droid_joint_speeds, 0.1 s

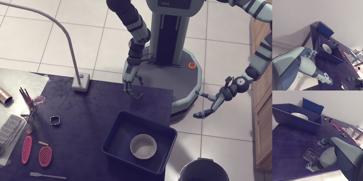R joints 122 2 29 130 47 46 69, 464 -120 43, 27 36 -89, 83 -56 2, 62, tips 12 2 104, 20 77 106, 5 76 105, -9 34 55. L joints 107 49 26 98 -34 -11 10, 545 145 119, -3 -99 -17, -95 -2 30, 81, tips 13 10 103, 18 -89 104, 3 -89 105, -11 -90 102. Torso joints 645. Camera 1265 -34 1434, -49 -5 -87, -13 99 2

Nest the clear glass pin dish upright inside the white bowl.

[-0.07, -0.01, -0.03, -0.01, 0.00, 0.07, 0.02, 0.23, 0.000, 0.000, 0.000, 0.000, 0.000, 0.000, 0.000, 0.000, 0.000, 0.000, 0.000, 0.000, 0.00, 0.00, 0.00, 0.00, 0.00, 0.00, 0.00, 0.00, 0.000, 0.000, 0.000, 0.000, 0.000, 0.000, 0.000, 0.000, 0.000, 0.000, 0.000, 0.000, 0.000]
